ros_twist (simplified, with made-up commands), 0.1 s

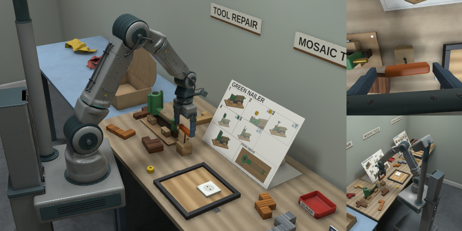R 483 156 122, 0 0 -100, 23 -97 0, 109. Base. Camera -5 -1241 980, 26 84 -48, 95 -30 0

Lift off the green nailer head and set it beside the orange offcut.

twist: {linear: {x: -0.024, y: 0.150, z: 0.117}, angular: {x: 0.00, y: 0.00, z: 0.00}}
gripper: {position: 0.107}
cmd_vel: {linear: {x: 0.000, y: 0.000}, angular: {z: 0.00}}
